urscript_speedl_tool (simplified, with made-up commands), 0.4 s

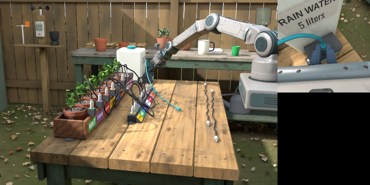R 81 400 2149, -57 70 44, 60 -1 80, 12. Base. Camera 487, 0 25 97, 100 -1 0

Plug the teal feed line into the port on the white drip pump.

speedl(in_tool([-0.050, -0.001, 0.043, 0.00, -0.10, 0.01]), a=5)
rq_move(254)
set_base([0.000, 0.000, 0.000])
